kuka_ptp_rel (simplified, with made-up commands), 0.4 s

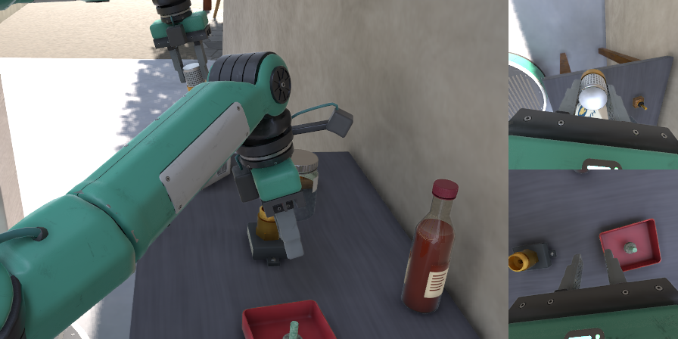R joints 59 56 -55 114 -117 94 50, 585 -312 118, 29 -3 -96, -3 -100 2, 35. L joints 80 57 -74 126 75 -93 138, 515 245 169, 27 0 -96, 91 -32 26, 38. Torso joints 464. Base. Camera 414 -867 495, 19 88 -44, 98 -19 4

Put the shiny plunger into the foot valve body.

R: PTP_REL {A1 5.48, A2 -11.90, A3 -2.49, A4 -5.76, A5 0.36, A6 3.09, A7 -7.10}
R: GRIP(37.5)
L: PTP_REL {A1 0.01, A2 0.02, A3 0.01, A4 0.06, A5 0.00, A6 -0.02, A7 0.04}
L: GRIP(28.4)
